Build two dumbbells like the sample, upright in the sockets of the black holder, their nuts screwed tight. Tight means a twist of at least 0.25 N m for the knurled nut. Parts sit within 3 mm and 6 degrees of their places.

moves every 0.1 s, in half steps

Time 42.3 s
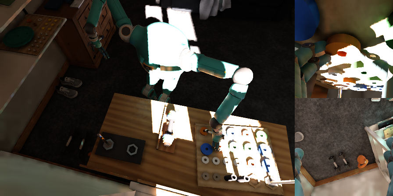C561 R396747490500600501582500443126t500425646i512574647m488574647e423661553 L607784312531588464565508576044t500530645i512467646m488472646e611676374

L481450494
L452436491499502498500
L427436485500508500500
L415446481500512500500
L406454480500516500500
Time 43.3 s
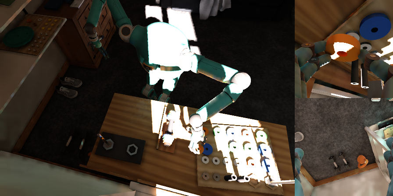C561 R395747490500600501582500443126t500425646i512574647m488574647e423661553 L563759304520588456585508553044t500530645i512467646m488472646e609680370

L400466486498526501500
L401464488500526500500
L401464488500528500500
L401464490498526501500t500477493m500517495
L401464494498526501500e448540459
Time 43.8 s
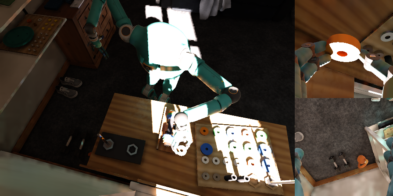C561 R395747490500600501582500443126t500425646i512574647m488574647e423661553 L536750300508587452595508530044t500530645i512467646m488472646e601696359

L399464497498526501500
L397464498498526501500
L398466500500528500500
L401464503498528501500
L400464505498526501500
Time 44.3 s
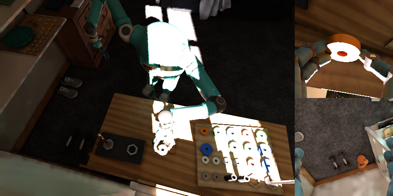C561 R395747490500600501582500443126t500425646i512574647m488574647e423661553 L508741300495587451600508505044t500530645i512467646m488472646e583704349

L401464507498526501500
L401464509498526501500
L400464512498526501500
L402464515500526500500
L402464517500526500500
